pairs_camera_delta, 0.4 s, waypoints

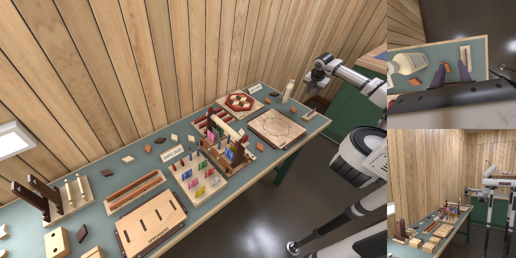R 684 -210 1072, 27 51 82, 64 54 -55, 30. Base. Camera 809, -4 -69 -72

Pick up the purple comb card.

position x=+32 y=+80 z=+27 rotation rx=-10.7 ry=-6.1 rz=+13.4 | base forward=+0 left=+0 turn_left=+0.0
